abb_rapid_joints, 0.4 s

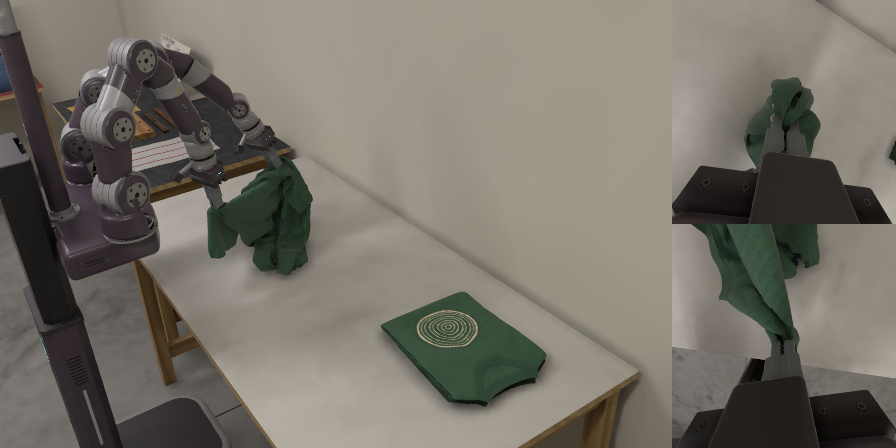R joints -23 3 25 128 -2 17 6, 326 -78 281, 13 4 -99, 32 -95 0, 3. L joints -16 30 25 80 -4 20 32, 581 50 278, 41 -9 -91, 18 -97 18, 7. Torso joints 828. Base. Camera -229 -1668 1137, 44 75 -50, 84 -54 -6
T_ROB_R: MoveAbsJ [-23.2,2.7,24.9,127.6,-2.2,17.1,6.4], vmax, fine, tool0;
T_ROB_R: g_MoveTo 3.0;
T_ROB_L: MoveAbsJ [-15.6,30.1,25.2,80.0,-4.0,20.2,31.7], vmax, fine, tool0;
T_ROB_L: g_MoveTo 7.0;
Set_torso [827.5];
Set_base [0.0,0.0,0.0];

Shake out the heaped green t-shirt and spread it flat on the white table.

T_ROB_R: MoveAbsJ [-17.2,0.4,25.2,130.4,-1.6,15.7,-5.1], vmax, fine, tool0;
T_ROB_R: g_MoveTo 5.1;
T_ROB_L: MoveAbsJ [-15.6,30.0,25.2,80.0,-4.3,20.1,32.1], vmax, fine, tool0;
T_ROB_L: g_MoveTo 5.1;
